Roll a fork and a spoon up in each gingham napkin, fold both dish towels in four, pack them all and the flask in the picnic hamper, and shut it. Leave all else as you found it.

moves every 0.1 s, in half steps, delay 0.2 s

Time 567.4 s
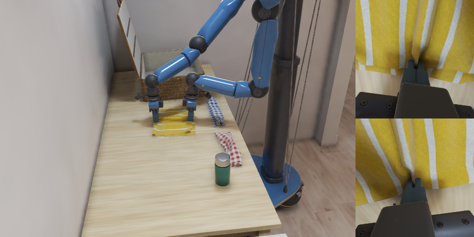C531 R455731627500600499497499400003e516643670 L501731625491600500505501600005e583678603

L500502500500500500507
hold
hold
hold
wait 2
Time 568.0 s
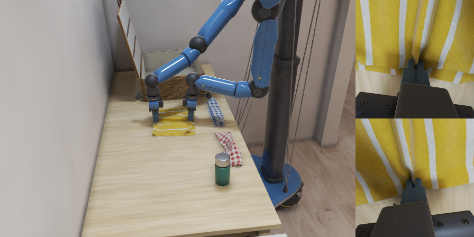C531 R455731627500600499497499400003e516643670 L502731625491600500505501600011e583678603

hold
hold
L497502500500500500494
L497502500500500500494
L499502499500500500494
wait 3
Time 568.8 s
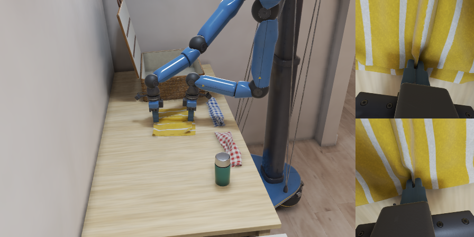C531 R455731627500600499497499400003e516643670 L501731625491600500505501600005e583678603

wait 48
L500504500
L500508500501500499500
hold
hold
hold
hold
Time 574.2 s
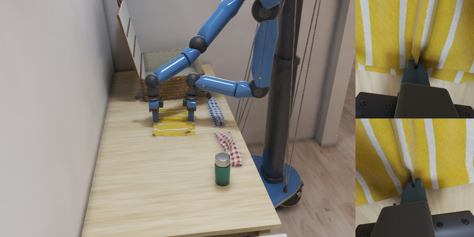C531 R455731627500600499497499400003e516643670 L501731625491600501505500600005e583678603

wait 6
L497500500
hold
L497502500
hold
hold
L499502499500500500510
L500506500
L501508499
L501508499
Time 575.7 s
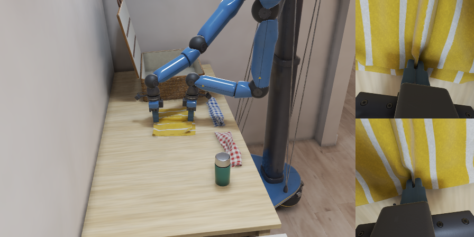C531 R455731627500600499497499400003e516643670 L501731625491600501505500600005e583678603

hold
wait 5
L501508499499500499493
L500508497499500499493
L500508497501500499493
